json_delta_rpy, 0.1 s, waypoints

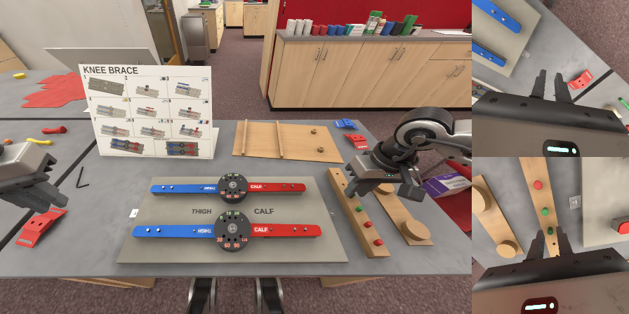R 341 -323 54, 0 0 -100, -1 100 0, 24. L 259 350 150, 0 0 -100, -39 92 0, 18. Base. Head 0 47. Camera 120 0 427, 68 0 -73, 0 -100 0

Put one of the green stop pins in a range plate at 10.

{"right": {"position": {"x": 0.3, "y": 0.1, "z": -10.7}, "rotation": {"roll": 0.4, "pitch": 0.4, "yaw": -0.5}}, "left": {"position": {"x": 0.6, "y": 0.5, "z": -0.7}, "rotation": {"roll": -0.2, "pitch": 0.3, "yaw": 0.0}}, "head": {"pan": -0.1, "tilt": -0.4}}
